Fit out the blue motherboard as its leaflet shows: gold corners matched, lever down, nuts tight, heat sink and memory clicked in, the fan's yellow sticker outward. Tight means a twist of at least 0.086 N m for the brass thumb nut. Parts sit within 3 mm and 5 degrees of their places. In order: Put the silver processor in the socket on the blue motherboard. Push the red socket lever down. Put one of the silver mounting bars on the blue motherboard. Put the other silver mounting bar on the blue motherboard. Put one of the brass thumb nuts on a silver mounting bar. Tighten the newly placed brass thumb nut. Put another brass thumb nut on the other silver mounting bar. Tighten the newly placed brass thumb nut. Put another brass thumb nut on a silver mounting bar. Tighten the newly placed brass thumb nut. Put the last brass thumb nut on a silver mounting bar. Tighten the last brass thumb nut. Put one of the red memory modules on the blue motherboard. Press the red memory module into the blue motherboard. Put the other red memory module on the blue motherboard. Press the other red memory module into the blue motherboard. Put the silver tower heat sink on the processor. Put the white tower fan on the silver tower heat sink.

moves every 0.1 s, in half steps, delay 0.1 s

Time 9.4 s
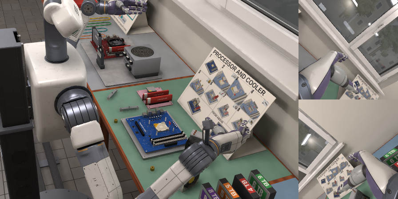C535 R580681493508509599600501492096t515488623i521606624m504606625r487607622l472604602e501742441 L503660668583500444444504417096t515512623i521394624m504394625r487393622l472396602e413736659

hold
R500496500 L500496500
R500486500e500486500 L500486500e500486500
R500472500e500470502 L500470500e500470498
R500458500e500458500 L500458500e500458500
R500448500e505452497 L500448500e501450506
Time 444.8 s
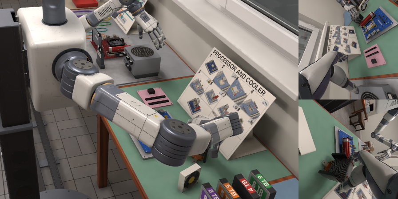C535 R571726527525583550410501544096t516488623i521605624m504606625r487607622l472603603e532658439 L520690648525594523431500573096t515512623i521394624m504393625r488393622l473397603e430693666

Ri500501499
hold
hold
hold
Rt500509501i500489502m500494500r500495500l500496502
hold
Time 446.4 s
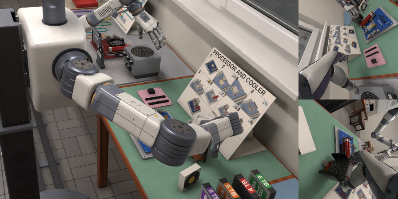C535 R571726528525583550410501544076t515503625i521593625m504594625r487590622l472588610e532658439 L520690648525594523431500573096t515512623i521394624m504393625r488393622l473397603e430693666

hold
Ri499478500r501496500
Rr501499500
Rr501501500
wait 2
Rt502536495r500498500
R500498500
R500490500
R500478500r501500500
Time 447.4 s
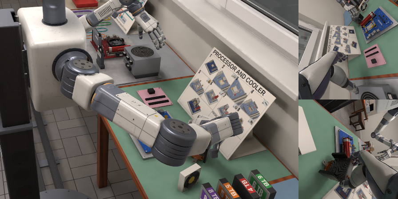C535 R571726527525583550410501544075t515503625i521593625m504594625r487587622l473588610e532658438 L520690648525594523431500573096t515512623i521394624m504393625r488393622l473397603e430693666

R500464500
R500458500
R500468498
R500484500
hold
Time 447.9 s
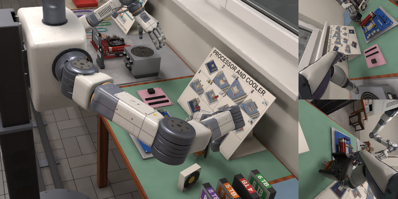C535 R572719527525583550410501544075t516504625i521593625m504594625r487587622l473588609e531656437 L520690648525594523431500573096t515512623i521394624m504393625r488393622l473397603e430693666

hold
hold
hold
hold
hold
hold
hold
hold
hold
hold
hold
Rt500536495r501499500
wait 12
R493472504500502500500e496484493
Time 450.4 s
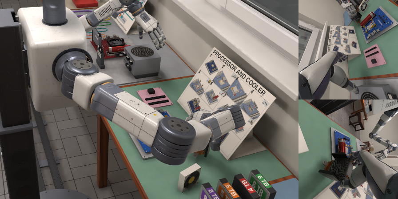C535 R571719527525583550410501544075t516504625i521593625m504594625r488587622l473588609e532656437 L520690648525594523431500573096t515512623i521394624m504393625r488393622l473397603e430693666

R485446513500508500500e493474488
R466430533500520500500
R445434551500530500500
R433446565500536500500
R433464566500538502500
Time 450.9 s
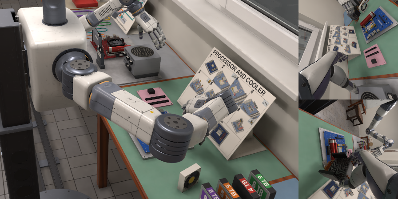C535 R562704537535583544421501561075t516504625i521593625m504594625r488587622l473588609e529649433 L520690648525594523431500573096t515512623i521394624m504393625r488393622l473397603e430693666

R435480565500536502500
R438488563500536500500
R441498558502534500500
R442504554502530500500
R445512551502528500500e532508547
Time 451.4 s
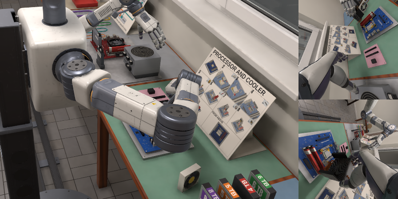C535 R546702552546583531443501582075t515504625i521593625m504594625r488587622l473588609e534644440 L520690648525594523431500573096t515512623i521394624m504393625r488393622l473397603e431693666

R452522548502526500500e534544547
R457534545502526500500e531576550 Le498502500
R465540537502522500500e520592548
R478542522502514500500e505582530
R492536508e496558509
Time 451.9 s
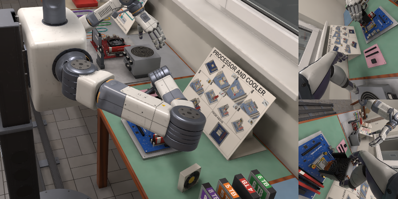C535 R537710562551583522460500591075t515504625i521593625m504594625r488587622l473588609e540661451 L520690648525594523431500573096t515512623i521394624m504393625r488393622l473397603e431693666

R498520501
hold
hold
hold
hold
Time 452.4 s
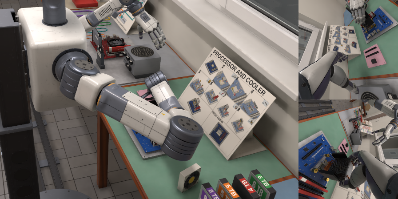C535 R536714563551583522460500592075t515504625i521593625m504594625r488587622l473588609e539665451 L520690648525594523431500573096t515512623i521394624m504393625r488393622l473397603e431693666

hold
Rt499535495
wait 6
Rt502536496m500487499
hold
hold
hold
hold
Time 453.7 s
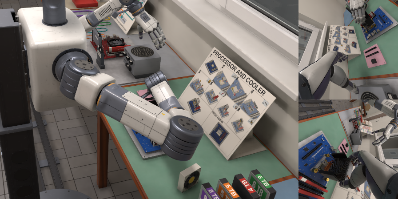C535 R536714563551583522460500592075t515503625i521593625m504594625r488587622l473588609e539665451 L520690648525594523431500573096t515512623i521394624m504393625r488393622l473397603e431693666

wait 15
R498506500
R498512500t503536495i498478499e494520499
R498514500e492526498
R500510498e492522500
R500510500e494518499
R498510500e494516499
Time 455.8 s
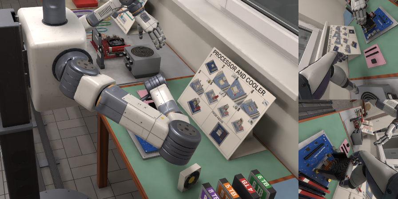C535 R536717563551583522461500592075t516503625i520593625m504594625r488587622l473588609e538670450 L520690648525594523431500573096t515512623i521394624m504393625r488393622l473397603e431693666

hold
hold
R500502500
Rt501536496r501500500
hold
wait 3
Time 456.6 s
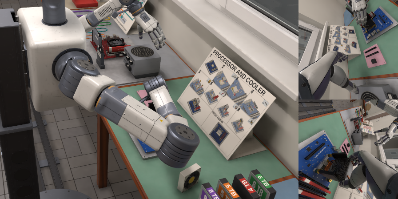C535 R536718563551583522461500592075t515503624i520593625m504594625r488587622l473588609e537671450 L520690648525594523431500573096t515512623i521394624m504393625r488393622l473397603e430693666

hold
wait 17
R500508498
R500514498e492518498
R501520496e488526497
R503526497e488526497
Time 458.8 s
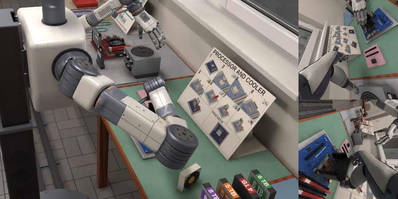C535 R536718563552583523461500592075t513503624i520593625m503594625r487587622l473588609e536673450 L519690648525594523431500573096t515512623i521394624m504393625r488393622l473397603e430693666

R505532495t505536496i500478500m501488499r502499500e488524497
R505536495t505537495i501479500m501490499r501497500e489524495
R505536495e492518498
R505534495495500503500
hold
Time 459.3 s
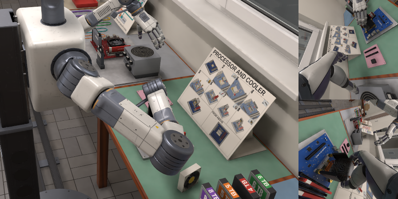C535 R536719562553582524461498592075t511504624i519594625m502595625r485587621l473588609e534677449 L519690648525594523431500573096t515512623i521394624m504393625r488393622l473397603e430693666

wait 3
R505530497
R505524497
R504518499e499510506
R504510501e499512506
R502504500e499510506
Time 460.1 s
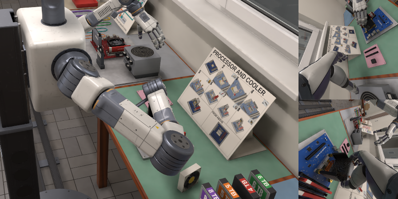C535 R536719562552582523461499592075t511504624i519594625m503595625r486587622l473588609e534678449 L519690648525594523431500573096t515512623i521394624m504393625r488393622l473397603e431693666

R502498500e499508506
R500494502t504536495m501489500r501499500e499508506
R500492502e499504504
Rt501536495r501501500
hold
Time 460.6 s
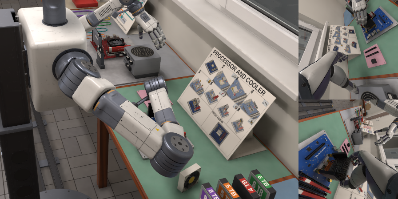C535 R536718563551583522461500592075t514504624i521594625m504595625r487587622l473588609e534679450 L520690648525594523431500573096t515512623i521394624m504393625r488393622l473397603e431693666

hold
Rr500498500
hold
hold
Rt500536495r501501500
hold
hold
Rr500499500
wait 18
Rt499536495r501500500
hold
R500502500
R500508498
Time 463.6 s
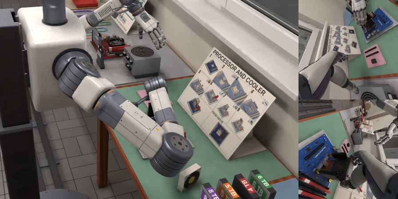C535 R536718563551583522461500592075t513504624i521594625m504595625r487587622l473588609e534679450 L520690648525594523431500573096t515512623i521394624m504393625r488393622l473397603e430693666

R501514496e490516498
R501520496e486524497
R501526496e486524497
R503530495e486522497
R505536495t506535496r501498500e488520499
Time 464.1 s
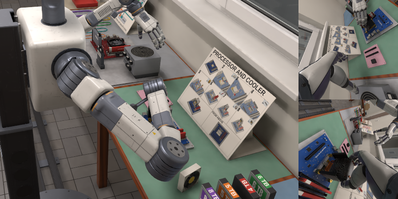C535 R536719562552582523462498592075t510505624i520594625m503595625r486587622l473588609e531684449 L519690648525594523431500573096t515512623i521394624m504393625r488393622l473397603e430693666

R505542495e488522499
R506546493e488520499
Re490516500
R507542496491498504500
hold
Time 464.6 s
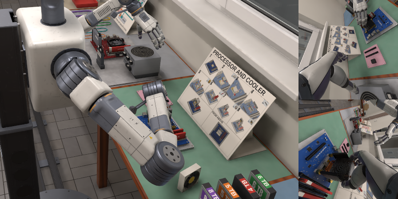C535 R536720562553581524461498592075t509505624i518594625m503595625r485587622l473588609e529687448 L519690648525594524431500573096t515512623i521394624m504393625r488393622l473397603e430693666

hold
Rr503499500
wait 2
R505532495
R505524497e499510506
R504516499e498514508
R502508499e498512508 L504502501
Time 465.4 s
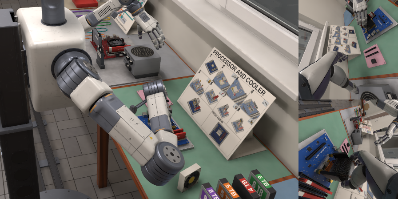C535 R536720562552582523461499592075t511505624i520594625m504595625r486587621l473588609e529688449 L520690648525594523431500573096t515512623i521394624m504393625r488393622l473397603e431693666

R502500500
R500494500
R500492500
Rt502535495r501501500
hold
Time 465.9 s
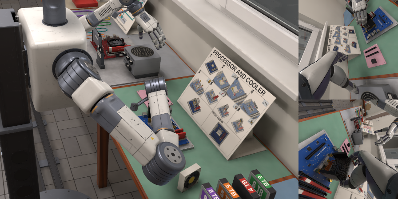C535 R536719563551583522461500592075t514505624i521594625m505595625r487586621l473588609e530688450 L520690648525594523431500573096t515512623i521394624m504393625r488393622l473397603e431693666

hold
Rt500535495r501500500
hold
hold
hold
hold
hold
Rt499535495
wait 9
Rt498535495m500488500r501499500
hold
hold
hold
